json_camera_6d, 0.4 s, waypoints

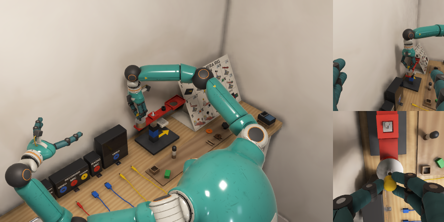R -134 15 1669, 4 75 66, 70 45 -55, 9, tips 0 -14 145, 12 13 146, -12 12 146. L -375 63 1233, 27 -54 80, 95 28 -13, 126, tips 0 75 145, 12 -74 147, -12 -74 147. Base. Camera 1297, 2 -78 -62
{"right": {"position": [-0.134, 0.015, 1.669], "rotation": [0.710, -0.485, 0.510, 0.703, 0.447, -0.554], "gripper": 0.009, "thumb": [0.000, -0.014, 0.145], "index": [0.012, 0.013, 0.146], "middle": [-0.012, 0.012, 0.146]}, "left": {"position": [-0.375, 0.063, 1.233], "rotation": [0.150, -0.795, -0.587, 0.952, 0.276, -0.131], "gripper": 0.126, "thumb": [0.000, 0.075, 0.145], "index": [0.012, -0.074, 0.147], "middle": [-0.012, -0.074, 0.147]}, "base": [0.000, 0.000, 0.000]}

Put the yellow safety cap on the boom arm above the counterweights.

{"right": {"position": [-0.128, 0.021, 1.681], "rotation": [0.710, -0.489, 0.507, 0.702, 0.438, -0.561], "gripper": 0.000, "thumb": [0.000, -0.002, 0.139], "index": [0.012, 0.003, 0.142], "middle": [-0.012, 0.004, 0.142]}, "left": {"position": [-0.374, 0.063, 1.233], "rotation": [0.150, -0.795, -0.587, 0.952, 0.276, -0.131], "gripper": 0.126, "thumb": [0.000, 0.075, 0.145], "index": [0.012, -0.074, 0.147], "middle": [-0.012, -0.074, 0.147]}, "base": [0.000, 0.000, 0.000]}
